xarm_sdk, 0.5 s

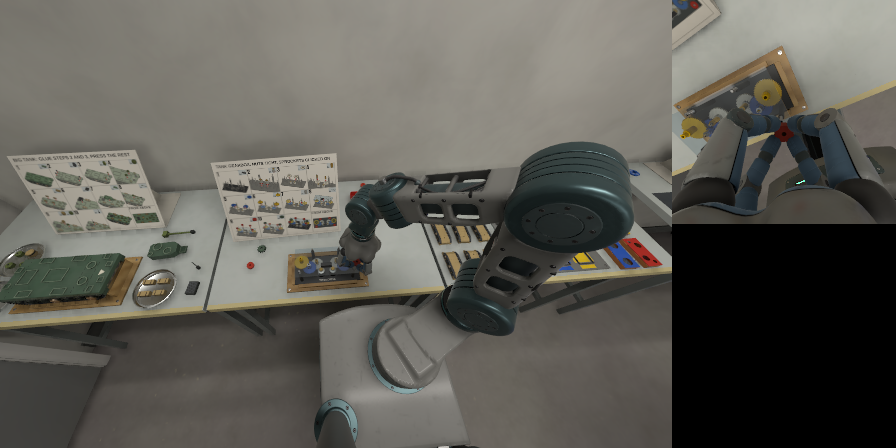R 310 74 132, 0 0 -100, -94 -35 0, 19, tips 0 -19 157, 19 0 157, 0 19 157, -19 0 157. Base. Camera 13 159 754, 58 -4 -82, -7 -100 0
arm.set_servo_cartesian([310.0, 74.4, 132.1, -179.9, 0.1, -69.5])
arm.set_gripper_position(102)
arm.move_thumb(0.0, -19.5, 156.7)
arm.move_index(19.5, 0.0, 156.7)
arm.move_middle(0.0, 18.7, 156.8)
arm.move_ring(-18.8, 0.0, 156.8)
base.move(0.0, 0.0, 0.0)

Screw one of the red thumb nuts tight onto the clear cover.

arm.set_servo_cartesian([310.1, 79.6, 112.7, -180.0, 0.2, -69.2])
arm.set_gripper_position(24)
arm.move_thumb(0.0, -12.4, 153.2)
arm.move_index(8.5, 0.0, 151.3)
arm.move_middle(0.0, 7.7, 151.4)
arm.move_ring(-7.7, 0.0, 151.3)
